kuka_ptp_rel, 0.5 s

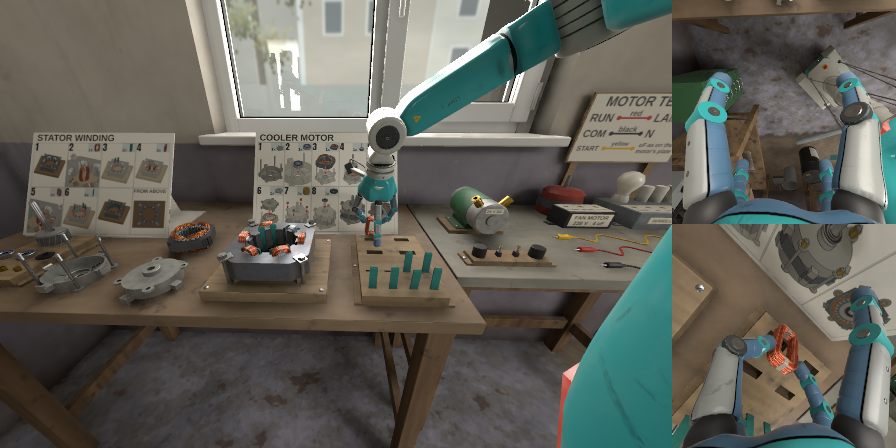R joints 73 79 -98 101 -107 55 -1, 463 -463 57, 19 -17 -97, -68 -73 0, 31, tips 0 -21 123, 83 0 118, 0 23 123, -89 0 115. L joints 105 50 -65 83 -70 109 -29, 464 168 419, 0 0 -100, 0 -100 0, 126, tips 0 73 123, 73 0 123, 0 -73 123, -73 0 123. Torso joints 472. Head -41 26. Camera 146 -61 293, 67 -59 -44, -66 -75 0

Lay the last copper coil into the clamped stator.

R: PTP_REL {A1 0.60, A2 0.56, A3 0.46, A4 0.50, A5 0.64, A6 0.87, A7 -0.44}
R: GRIP(15.7)
L: PTP_REL {A1 -0.01, A2 -0.01, A3 -0.01, A4 -0.06, A5 -0.01, A6 0.01, A7 -0.05}
